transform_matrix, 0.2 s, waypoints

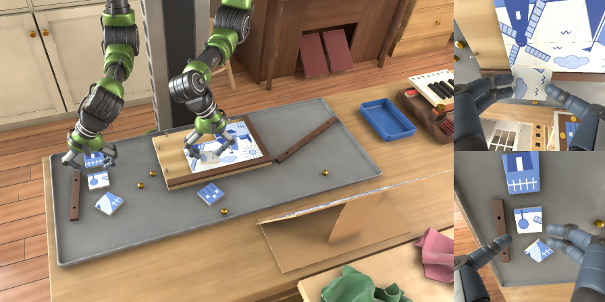R 475 -408 830, 0 1 -100, 3 100 1, 50, tips 0 -34 131, 12 33 132, -12 33 132. L 543 -87 843, 22 -14 -97, 16 98 -11, 45, tips 0 31 129, 12 -31 131, -12 -31 131. Base. Camera 1275 -333 1704, -63 26 -73, 35 94 4
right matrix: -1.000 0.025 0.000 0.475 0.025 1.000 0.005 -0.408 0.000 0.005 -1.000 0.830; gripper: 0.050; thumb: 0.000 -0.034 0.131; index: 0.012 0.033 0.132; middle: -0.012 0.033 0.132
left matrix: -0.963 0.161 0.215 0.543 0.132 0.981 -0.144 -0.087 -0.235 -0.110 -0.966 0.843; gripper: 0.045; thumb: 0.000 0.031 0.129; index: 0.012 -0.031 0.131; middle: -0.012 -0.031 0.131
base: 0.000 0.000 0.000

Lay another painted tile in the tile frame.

right matrix: -1.000 0.023 -0.001 0.474 0.023 1.000 0.005 -0.407 0.001 0.005 -1.000 0.830; gripper: 0.049
left matrix: -0.521 0.853 0.041 0.523 0.852 0.522 -0.029 -0.137 -0.046 0.020 -0.999 0.833; gripper: 0.030; thumb: 0.000 0.020 0.126; index: 0.012 -0.021 0.128; middle: -0.012 -0.021 0.128
base: 0.000 0.000 -0.001
